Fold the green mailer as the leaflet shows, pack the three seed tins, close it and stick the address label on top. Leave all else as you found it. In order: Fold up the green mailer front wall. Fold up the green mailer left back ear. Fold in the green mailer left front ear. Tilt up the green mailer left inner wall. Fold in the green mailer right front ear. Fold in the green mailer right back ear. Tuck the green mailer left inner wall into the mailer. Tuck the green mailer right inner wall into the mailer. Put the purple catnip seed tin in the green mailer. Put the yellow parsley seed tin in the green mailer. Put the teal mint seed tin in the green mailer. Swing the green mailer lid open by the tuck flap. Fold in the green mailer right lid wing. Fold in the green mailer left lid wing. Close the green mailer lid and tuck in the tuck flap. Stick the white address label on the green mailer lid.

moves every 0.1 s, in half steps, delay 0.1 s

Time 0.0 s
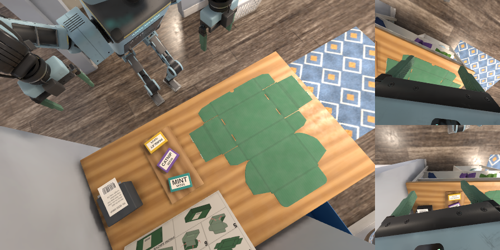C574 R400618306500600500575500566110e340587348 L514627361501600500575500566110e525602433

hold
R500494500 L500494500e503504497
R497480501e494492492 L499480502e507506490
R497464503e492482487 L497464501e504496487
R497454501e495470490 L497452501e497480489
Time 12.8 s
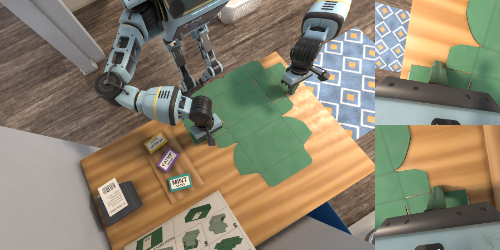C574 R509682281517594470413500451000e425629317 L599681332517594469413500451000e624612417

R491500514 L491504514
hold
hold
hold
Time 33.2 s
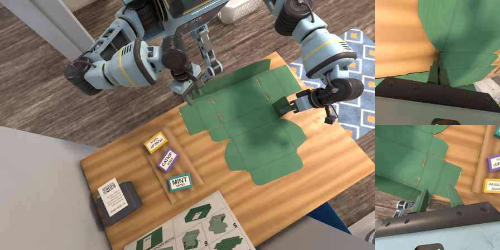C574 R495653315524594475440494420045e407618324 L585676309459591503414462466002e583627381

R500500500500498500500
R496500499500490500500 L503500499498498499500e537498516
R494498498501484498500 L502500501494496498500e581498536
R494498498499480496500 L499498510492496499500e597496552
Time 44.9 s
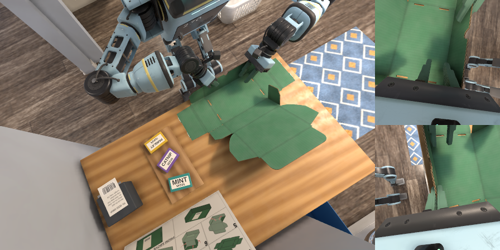C574 R518674341553585501548471417003e415631320 L547675348456583465452511587030e626647420

L499500502
hold
hold
L546494515496500501500
L589490530489500501500e542490591
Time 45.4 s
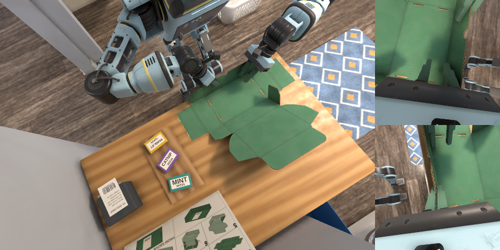C574 R518674341553585501548471417003e415631320 L547675349456583465452511587030e626647421

L606494550487500500500e546490620
L598500563487502500500e538488630
L592504567487502500500e528484637
L586504565487500500500
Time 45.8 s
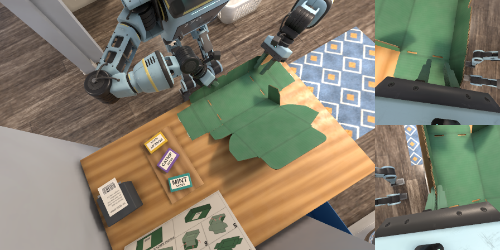C574 R518674341553585500547471417003e415631320 L567674358455579459453518586030e635645444

L560504549
L530504531498502499500
L494510532
L470516541500500500500
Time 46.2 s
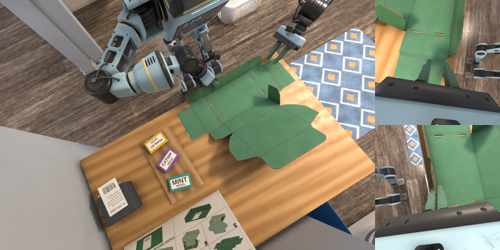C574 R518674341553585501547471417003e415631320 L580674369455577454453524585030e636642465

L457512524
L454504492
L453500468
L462496461
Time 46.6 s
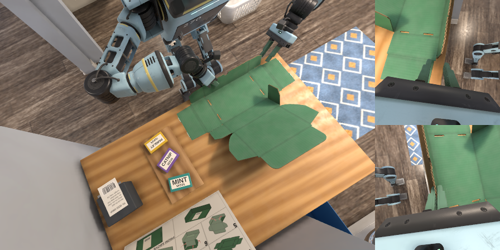C574 R518674341553585501547471417003e415631320 L573676373455576454453524585030e636643465

L490490453503500499500
L515484446505498497500e499496445
L519482441507498498500e496492440
L507484439507498498500e490494432
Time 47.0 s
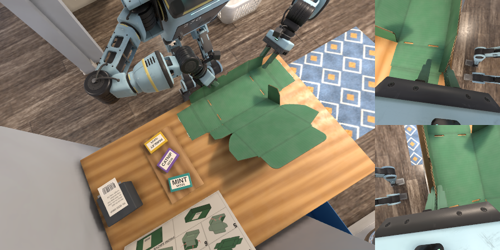C574 R518674341553585501547471417003e415631320 L569675365456577455453523585030e636645452

L488486439507498498500
L472490443507498498500
L459494451507500498500
L451498463506500500500
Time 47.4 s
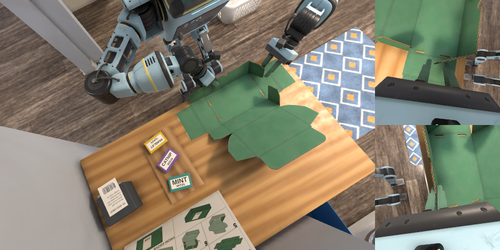C574 R518674341554584500547470417003e415631320 L569672352457581459452519586030e633644436

L442504479506500502500
L437510493505498504500
L438514512505500504500
L444516524503500503500
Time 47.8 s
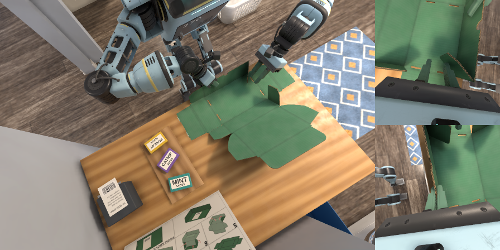C574 R518674341553585500547471417003e415631320 L556672345457582464452513587030e628646424

L464512520
L487504508
hold
hold
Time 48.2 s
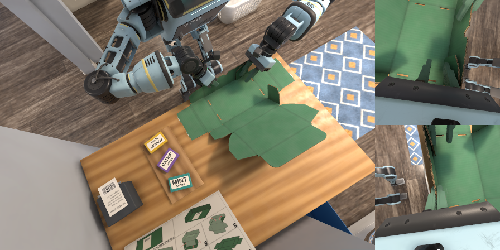C574 R518674341553585501548471417003e415631320 L548674349456582465452511587030e626647421

hold
L541488484502500501500
L582472472
L602458484501500504500e525468540
L596452508502500507500e528470551
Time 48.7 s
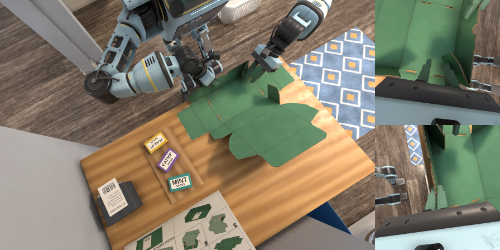C574 R518674341553585501548471417003e415631320 L553673347456583465452511587030e628646424

L591452531503500505500
L590460547503500505500
L589472556503500505500
L591486558503500505500
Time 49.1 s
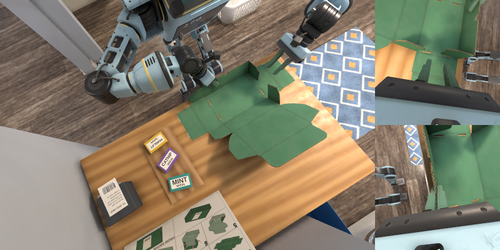C574 R518674341553585501547471417003e415631320 L574663350453581467452508587030e634640437

R497498501503502497500 L591510552505500506500
R497496503504502493500 L591534544505500506500
R497494501505502491500 L574560530505502506500
R498494499506502489500 L552576521503502505500
